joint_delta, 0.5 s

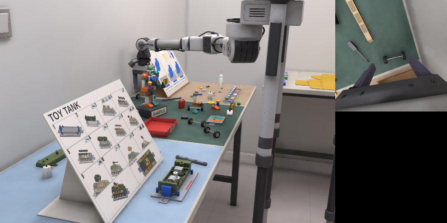R joints 64 86 -92 65 -92 86 -80, 790 -335 68, 1 1 -100, 99 -16 1, 90. Torso joints 656. Base. Camera 4 1473 520, 33 -90 -28, -94 -34 1

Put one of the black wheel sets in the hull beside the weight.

R472466482436485465456500 B500500500
